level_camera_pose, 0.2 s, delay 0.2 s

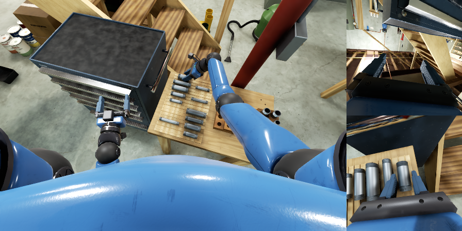R 79 744 607, -58 80 18, 30 1 95, 40. L -244 523 308, -9 5 99, -100 0 -9, 94. Base. Head 0 66. Camera 1601, 0 91 41, 100 0 0
R520686402442580518530501595040 L439631327491505599400500491094 B500500500 E500500

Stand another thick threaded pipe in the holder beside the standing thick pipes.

R520687402443580518530500595040
